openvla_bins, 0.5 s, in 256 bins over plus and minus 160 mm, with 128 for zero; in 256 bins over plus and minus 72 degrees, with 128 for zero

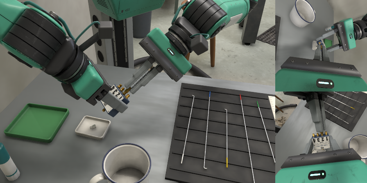R -49 14 518, 53 46 71, 46 55 -70, 54. L -11 -12 511, -72 69 7, -69 -70 -19, 5. Camera 447, -2 -78 -63

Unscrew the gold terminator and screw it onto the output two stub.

128 128 128 128 128 128 102 128 127 128 125 132 128 42
